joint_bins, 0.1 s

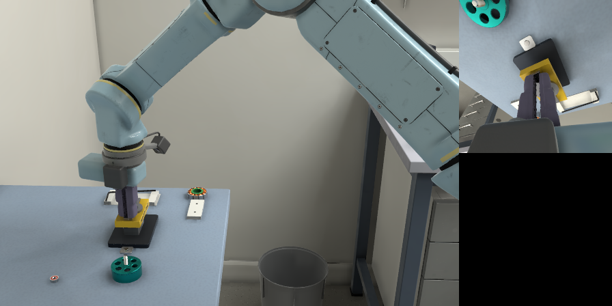R joints 39 48 16 86 -31 57 -107, 575 -284 64, 1 0 -100, 96 -26 1, 5. Torso joints 534. Base. Camera 360 487 502, 6 -92 -40, -100 -6 -1

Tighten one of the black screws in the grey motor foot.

120 128 117 126 138 130 166 0 128 128 128 128
